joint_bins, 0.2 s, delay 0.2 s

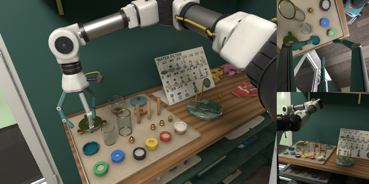R joints 116 50 -122 91 -74 77 130, 548 -256 192, 0 0 -100, 10 99 0, 83, tips 0 -48 200, 41 24 200, -42 24 200. Torso joints 390. Base. Camera 197 157 575, 28 -84 -47, -95 -29 -6

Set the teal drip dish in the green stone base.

123 127 127 121 127 125 124 121 128 128 128 128 128 128 128 128 128 128 128 128 128
